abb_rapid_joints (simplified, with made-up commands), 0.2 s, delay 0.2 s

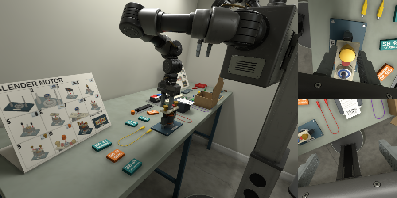R joints 142 12 -118 128 -46 31 -154, 376 -94 416, 0 0 -100, 0 -100 0, 110. L joints 92 33 -120 137 -68 -20 -77, 341 238 147, 0 0 -100, 100 8 0, 38. Torso joints 901. Base. Camera -152 878 447, 66 -68 -32, -68 -72 11
T_ROB_R: MoveAbsJ [142.0,11.6,-118.4,127.9,-45.9,31.0,-154.2], v10, fine, tool0;
T_ROB_R: g_MoveTo 110.0;
T_ROB_L: MoveAbsJ [91.9,33.4,-120.3,136.8,-67.8,-19.6,-76.5], v10, fine, tool0;
T_ROB_L: g_MoveTo 37.7;
Set_torso [900.6];
Set_base [0.0,0.0,0.0];

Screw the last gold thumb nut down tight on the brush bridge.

T_ROB_R: MoveAbsJ [141.5,11.4,-118.6,128.2,-45.8,30.2,-154.1], v10, fine, tool0;
T_ROB_L: MoveAbsJ [91.8,33.4,-121.3,136.3,-66.7,-20.2,-21.9], v20, fine, tool0;
Set_torso [904.5];
